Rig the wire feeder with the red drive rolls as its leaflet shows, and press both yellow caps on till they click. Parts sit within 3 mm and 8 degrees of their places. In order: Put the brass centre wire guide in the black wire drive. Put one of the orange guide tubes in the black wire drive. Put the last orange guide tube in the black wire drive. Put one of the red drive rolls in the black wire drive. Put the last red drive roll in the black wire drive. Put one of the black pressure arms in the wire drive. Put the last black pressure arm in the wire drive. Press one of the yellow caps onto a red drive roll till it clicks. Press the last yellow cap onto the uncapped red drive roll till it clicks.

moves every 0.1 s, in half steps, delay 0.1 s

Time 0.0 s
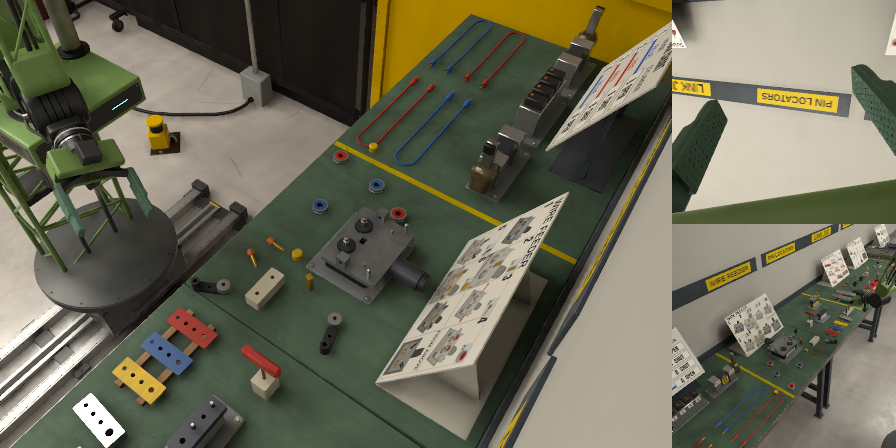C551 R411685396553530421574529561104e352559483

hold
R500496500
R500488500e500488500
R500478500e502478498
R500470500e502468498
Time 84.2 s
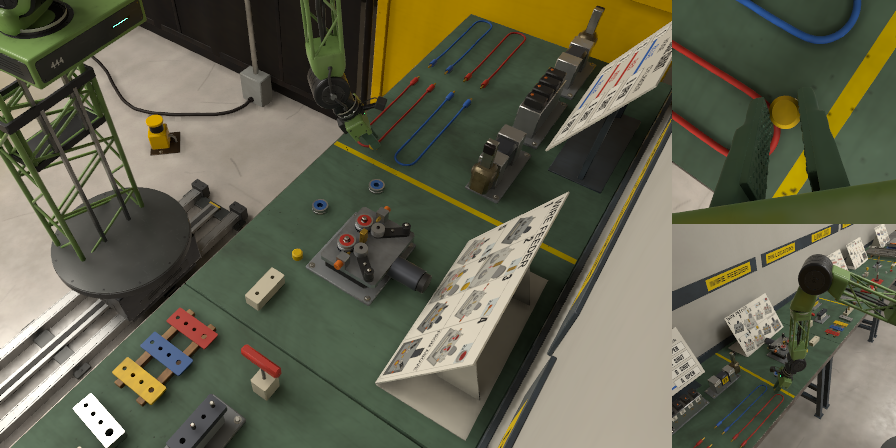C551 R530759525552585508515500401022e473591525

R492458416500518500500
R488460403500524500500
R487464399500526500500
R487466397500528500500
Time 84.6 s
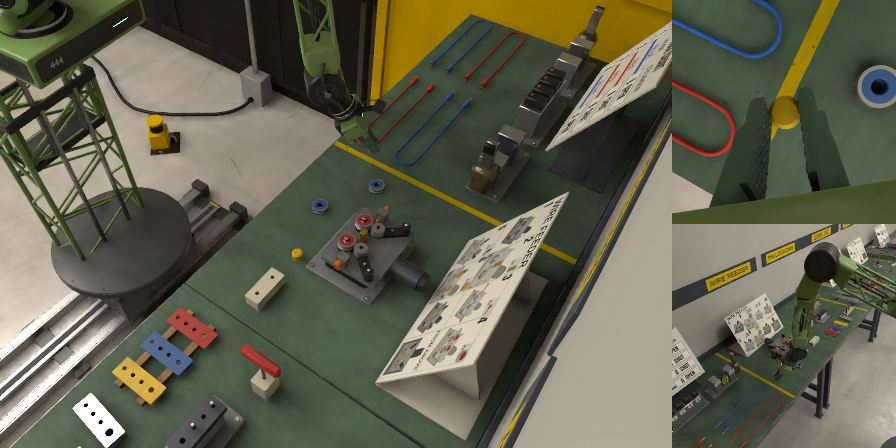C551 R528750506553585500500500400022e466584513

R487466395498530500500
R489468394498530500500
R487470395500532500500
R485472395500530500500
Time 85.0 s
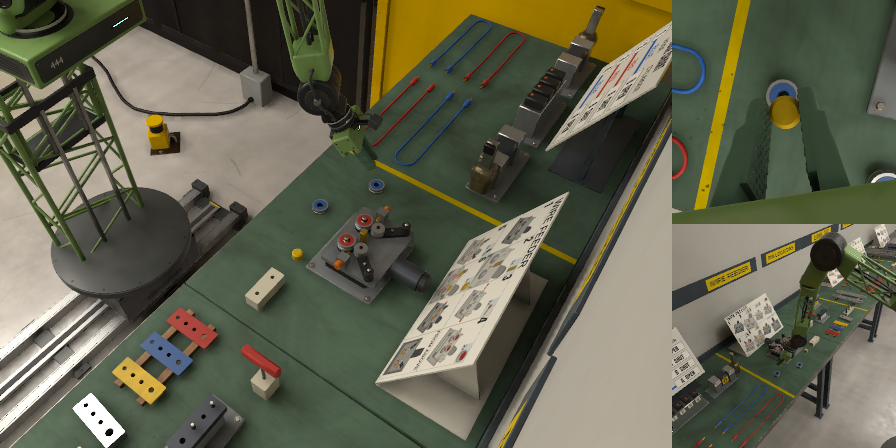C551 R525743483552585488477500403022e459579502

R485476395500528500500
R487478393500528500500
R487484399498524500500
R489492411498520500500
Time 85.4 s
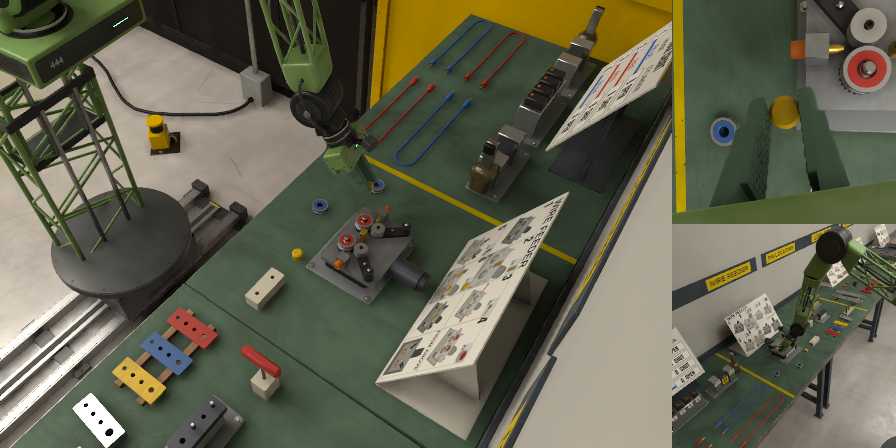C551 R522738459548585478457501410022e453577491

R491506435500514500500
R493514459500508500500
R497510480498504500500
hold
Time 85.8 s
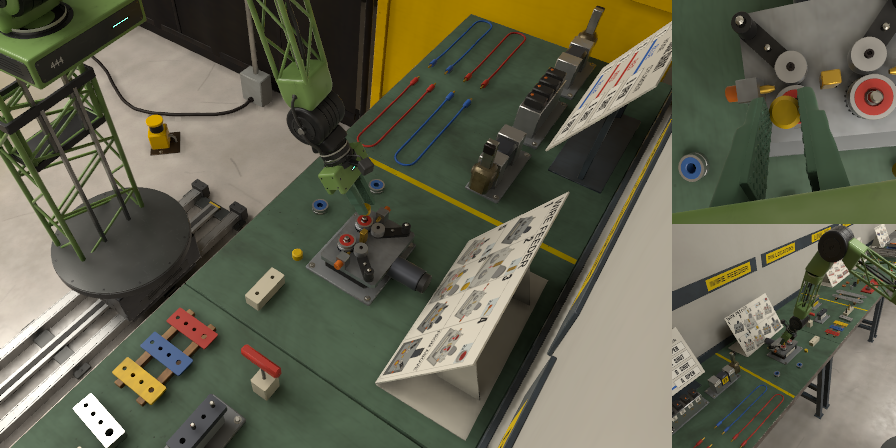C551 R520739446546585473449500414022e451579486

hold
hold
R500508500502500500500
R500516500
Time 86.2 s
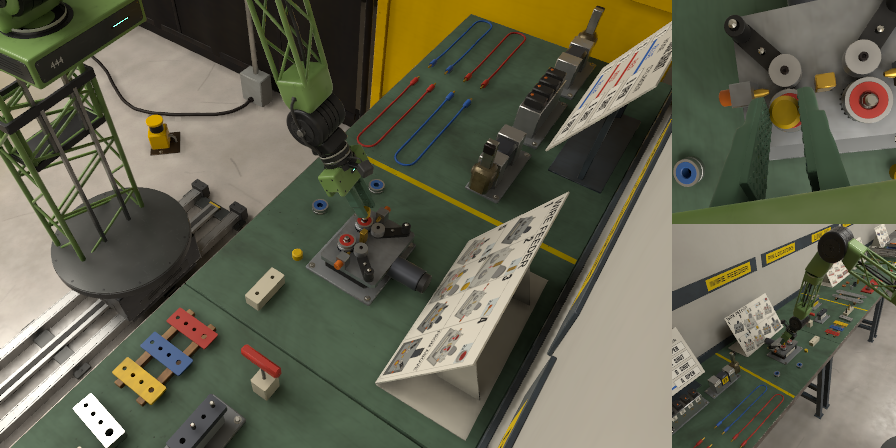C551 R520739446545585473448500414022e452580486

R500518500
R500516502
R500520500
R500524500
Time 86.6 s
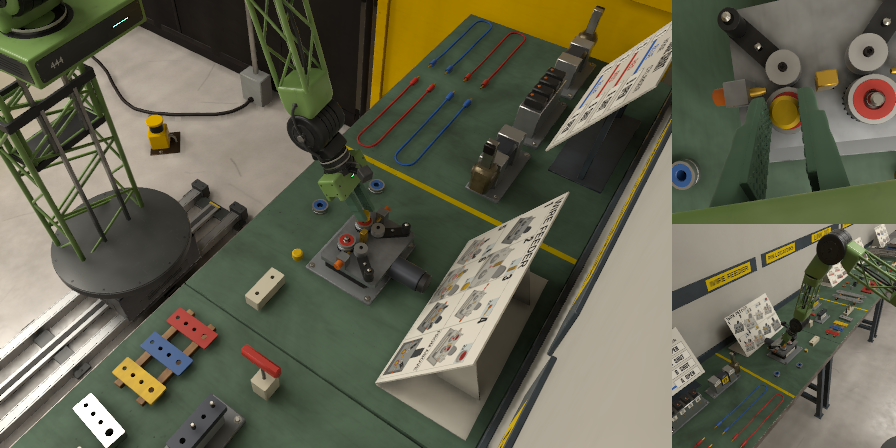C551 R520743446546585473448501414022e453583485

R500516500
hold
hold
R500506500
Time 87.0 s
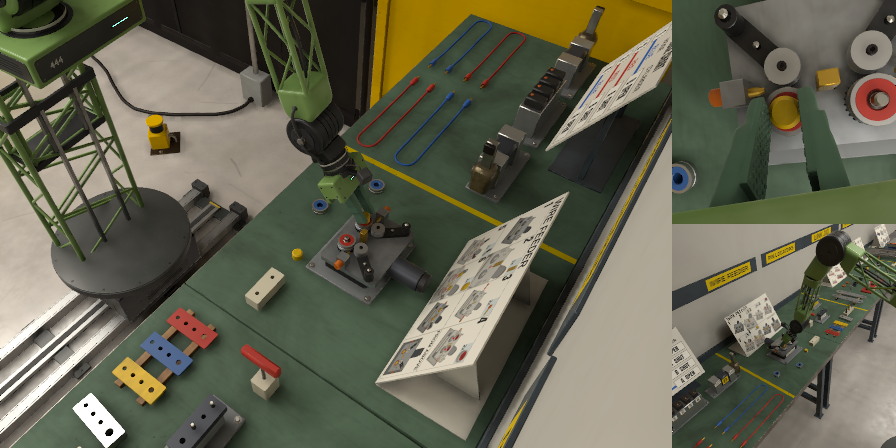C551 R520744446546584473448501414022e454583485

R498500500
R498498500
hold
hold
R500498500500500500514
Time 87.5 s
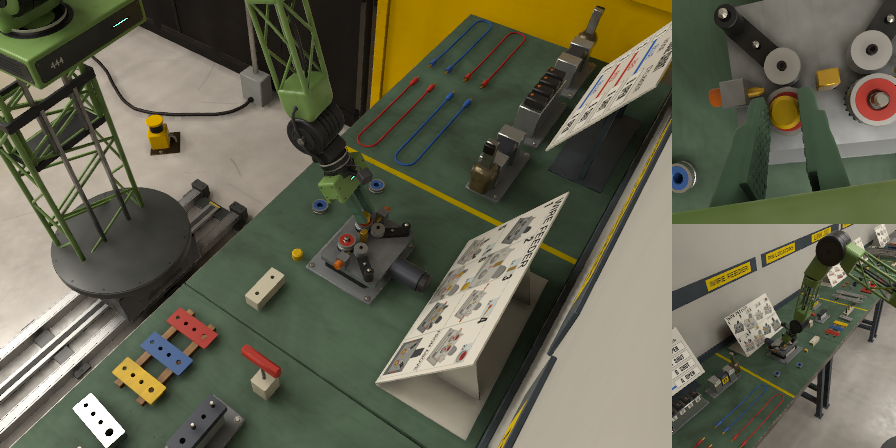C551 R520744446546585473448501414022e453583485

R500498500500500500511
hold
hold
hold
